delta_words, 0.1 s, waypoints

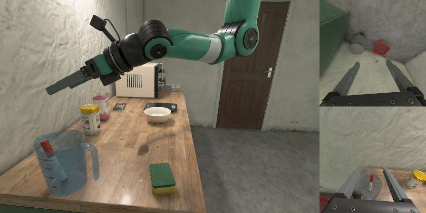R -229 81 393, -90 43 8, 9 2 100, 65. L 183 297 11, -42 88 -23, 47 0 -88, 80. Base. Camera 370, 0 31 95, 100 -1 0

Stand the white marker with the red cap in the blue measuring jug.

R right 3 up 8 tipleft 1 open 14 L right 0 B500500500
